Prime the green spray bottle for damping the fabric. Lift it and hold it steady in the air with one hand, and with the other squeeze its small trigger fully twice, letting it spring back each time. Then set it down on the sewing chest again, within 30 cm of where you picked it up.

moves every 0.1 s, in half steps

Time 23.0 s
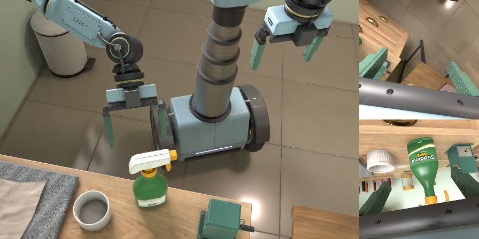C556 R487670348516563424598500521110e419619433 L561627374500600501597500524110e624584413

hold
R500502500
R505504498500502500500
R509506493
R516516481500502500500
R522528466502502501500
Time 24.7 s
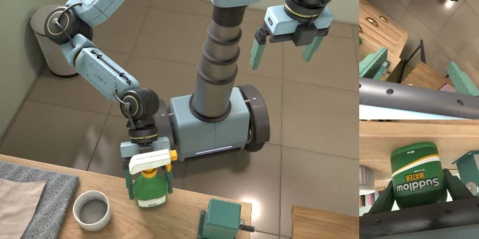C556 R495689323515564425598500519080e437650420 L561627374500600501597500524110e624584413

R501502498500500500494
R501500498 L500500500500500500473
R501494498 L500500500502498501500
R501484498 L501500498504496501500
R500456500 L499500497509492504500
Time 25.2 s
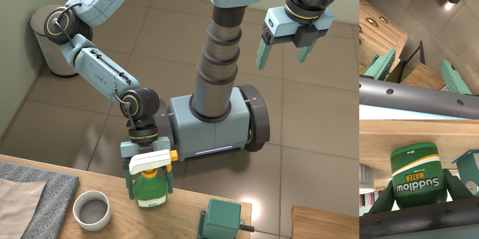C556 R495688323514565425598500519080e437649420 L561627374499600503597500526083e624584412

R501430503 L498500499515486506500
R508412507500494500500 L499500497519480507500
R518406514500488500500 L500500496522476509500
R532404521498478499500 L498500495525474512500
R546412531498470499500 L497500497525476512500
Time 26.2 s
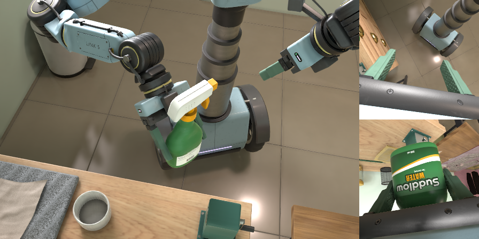C556 R515654337547565440578500562080e432635416 L559627371468587537575500566083e621594409

R557498542498462499500e502496494 L495498490520474521500
R555496541500464500500e506500491 L495498490520474521500
R556498543501462498500 L495496491518474520500
R554498543501462498500 L495496491517476522500
R552498542500462500500 L495496490517476524500
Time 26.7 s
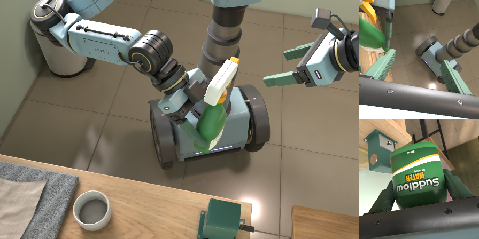C556 R530654349566564460552500586080e434636413 L558626368442571541557500582083e626601409

R552498542500462500500 L496496488515474523500
R552498542500464500500 L494494487512474524500e539528509
R549498541500466500500 L494494487511474526500e539532509
R540496535500470500500 L496494488511474526500e541536512
R525496523501480498500 L497496486511474526500e538540513
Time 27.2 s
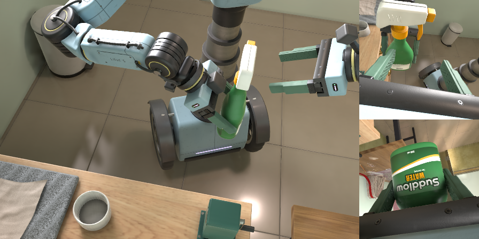C556 R543654359574564482523500597080e441639407 L557625365419550530535500594083e636610412

R515498512501490498500 L497494486509476525500e537536516
R506498507500496500500 L496494488506480522500
R501498503 L497496490503484519500
L500498494502490511500
L499500497502494507500
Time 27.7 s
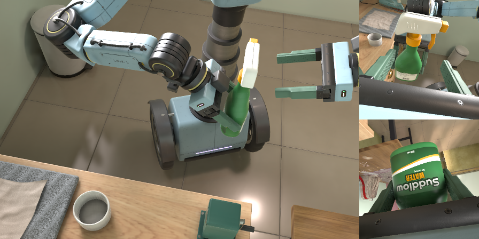C556 R544654360575564485520500598080e442640406 L556624362408535519520500598083e643618415

hold
hold
hold
L496500500
L489502502
L470508505
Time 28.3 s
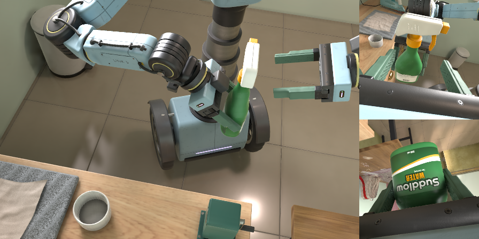C556 R544654360575564485520500598080e442640406 L555624362408534519520500598083e643619415

L453514510500498500500
L443516510
L440516511500498500500
L450514508500498500500
L461510506
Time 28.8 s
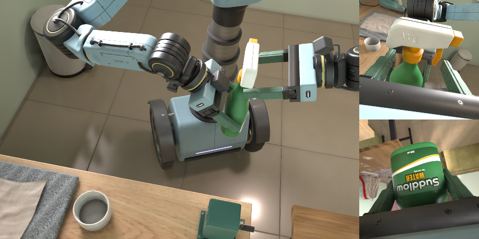C556 R544654360575564485520500598080e442640406 L541628364408534517518500598083e637622413

L479504505500498500500
L493502502500498500463
hold
L499500497
L498500493
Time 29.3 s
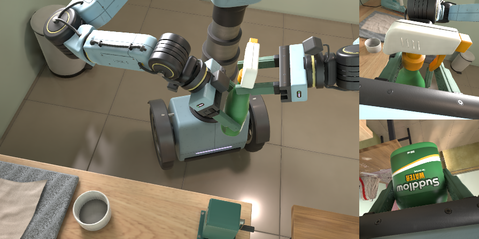C556 R545654361575564486520498598080e442640406 L538629364407534515517501599051e636622412

L499498497
L500498500504500500491
hold
hold
L502500507503502499518
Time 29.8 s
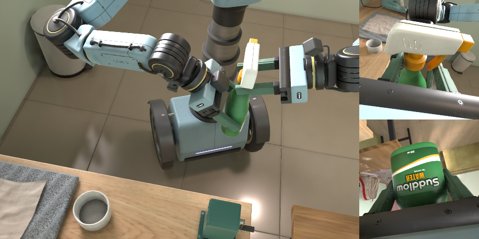C556 R544654360575564486520499598080e442640406 L537629363407534515517502599051e635622412

L503500510503502499522
L503500503
L501500503503500499500
hold
L500500500500500500473
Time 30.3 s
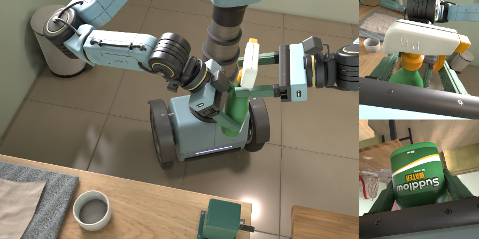C556 R544654360575564485520500598080e442640406 L538629365407534516517500598073e636622412

L499500497
L500500496
L500500496
L498498499504500500491
hold
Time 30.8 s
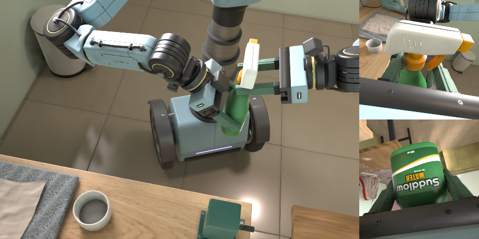C556 R544654360575564486520499598080e442640406 L537629363407534515517502599051e635622412

hold
hold
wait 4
L502498507504500500529
L502498511504500500532e510492502
L502500505
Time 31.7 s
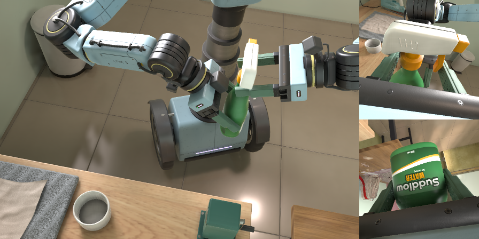C556 R544654360575564485520500598080e442640406 L537628365407534516517501599078e636621412

hold
hold
L503500499
L511496500
L525490497
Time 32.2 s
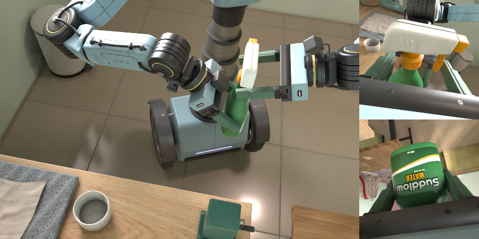C556 R544654360575564485520500598080e442640406 L538628365407534516517500599083e637621413

L553480491
R498498499 L576472487
R495498496500502500500 L573472488
R490498492501508498500 L555478491
R477496482501516498500 L529488496
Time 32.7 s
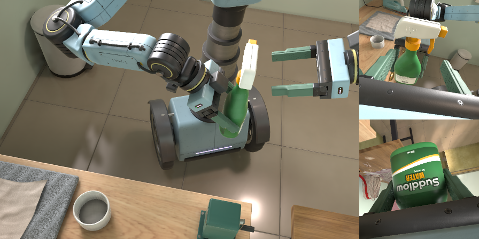C556 R543655359575564483522500597080e441640407 L555622362407534516517500599083e644618415

R465496474500524500500
R456498465500530500500 L500500500
R451498461498534499500
R448496458498538499500
R447496460500538500500
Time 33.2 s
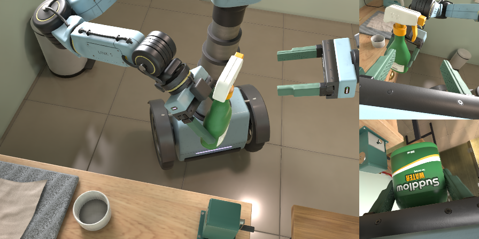C556 R531655349567564462550500587080e435636412 L556622362407534516517500599083e645618416

R445496459500538500500
R445496459500536500500
R444496461498538499500
R446496462498538499500
R444498461500538500500
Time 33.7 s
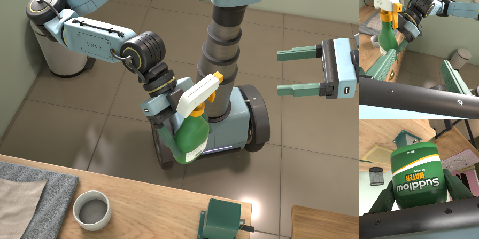C556 R518654339551564443575500566080e432634416 L556622362407534516517500599083e645618415

R444498461500538500500
R444504463500536500500
R446514464500536500500
R447532464498536499500
R450550468498534499500
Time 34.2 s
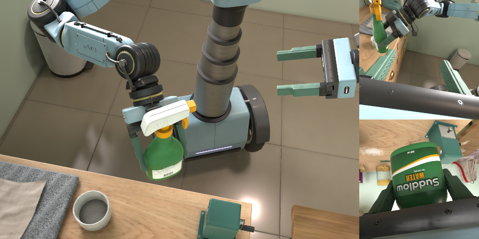C556 R501659327526564428594499533080e432636416 L556622362407534516517500599083e645618415

R461564474500526500500
R472570483499518502500
R486572492
R494572498500502500500
R499566502
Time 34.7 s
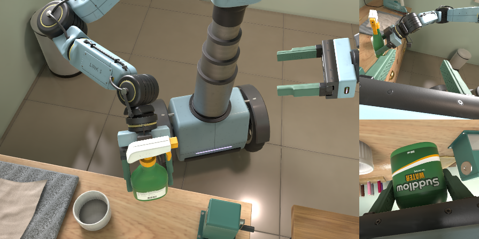C556 R494676323515564425598500519080e435645418 L556622361407534516517500599083e645618416

R501554503
R501540503
R499528502
R500514500
R502508501
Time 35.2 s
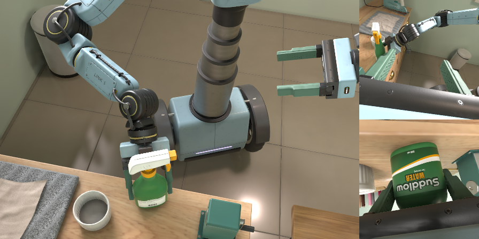C556 R494689323515564425598500519080e437649420 L556622361407534516517500599083e645618415

hold
R501502503500502500500
hold
R501502503500500500500
hold
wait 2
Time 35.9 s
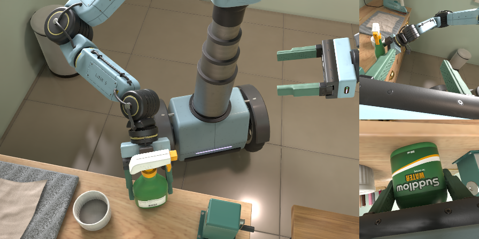C556 R495689323514564424598500518080e437650420 L556622362407534516517500599083e645618415

L501500498
hold
L500500500
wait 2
R500504500502500501530
hold
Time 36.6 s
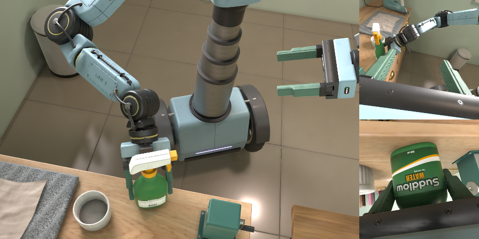C556 R495689323514564425598500519084e437650420 L556622361407534516517500599083e645618415

R500502500500500500500
hold
hold
hold
R499496502
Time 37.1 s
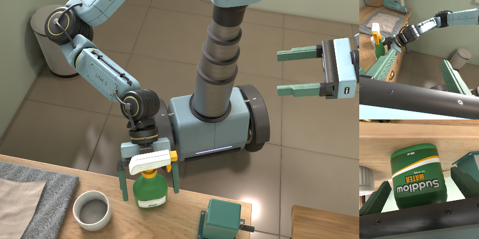C556 R495690323514564425598500519110e437650420 L556622361407534516517500599083e645618415

R498492510
R494476526e477476510
R490454548e460458519
R487438566e450442528
R487432577
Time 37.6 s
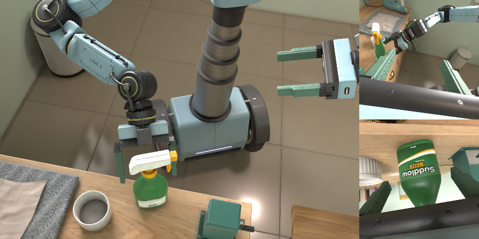C556 R493682331514564425598500518110e429641424 L556622361407534516517500599083e645618415

R487430577
R487432572
R491448557
R493470534
R497488514
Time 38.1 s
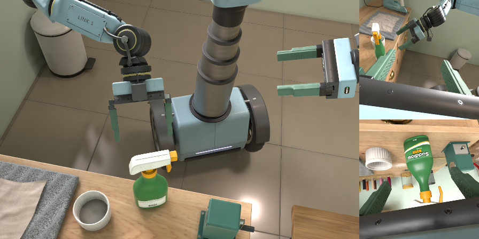C556 R490665350514564425598500518110e420621431 L556622362407534516517500599083e645618415

R499496504
hold
hold
hold
hold
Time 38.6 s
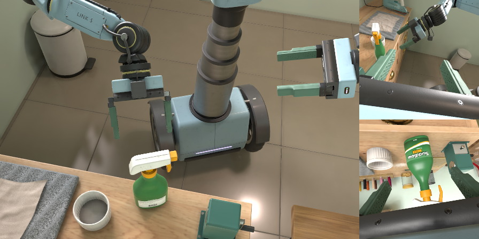C556 R490665350514565425598500518110e419620432 L556622361407534516517500599083e645618415

hold
hold
hold
hold
hold
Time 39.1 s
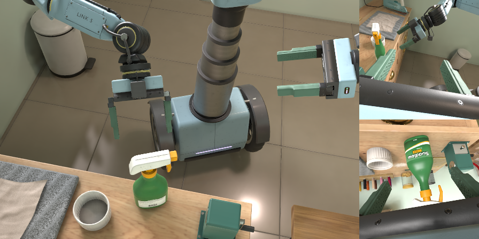C556 R489665350514565425598500518110e419620432 L556622361407534516517500599083e645618415

done
